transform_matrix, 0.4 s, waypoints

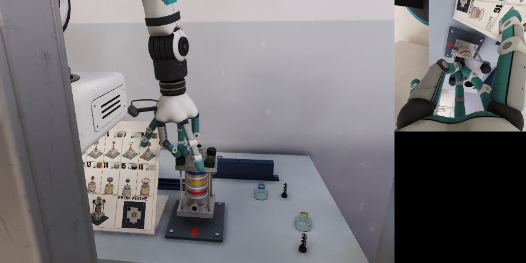R 342 -166 227, 6 -6 -100, 79 -61 8, 2, tips 0 -8 145, 102 -33 138, 6 7 146, -7 6 145, -102 -33 138. Base. Camera -326 -287 520, 94 11 -34, 11 -99 -1
matrix: 0.616 0.786 0.056 0.342 0.788 -0.613 -0.059 -0.166 -0.012 0.080 -0.997 0.227; gripper: 0.002; thumb: 0.000 -0.008 0.145; index: 0.102 -0.033 0.138; middle: 0.006 0.007 0.146; ring: -0.007 0.006 0.145; little: -0.102 -0.033 0.138
base: 0.000 0.000 0.000

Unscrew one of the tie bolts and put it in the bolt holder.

matrix: 0.538 0.841 0.056 0.341 0.843 -0.535 -0.055 -0.165 -0.016 0.076 -0.997 0.214; gripper: 0.001; middle: 0.005 0.007 0.145; ring: -0.005 0.007 0.145
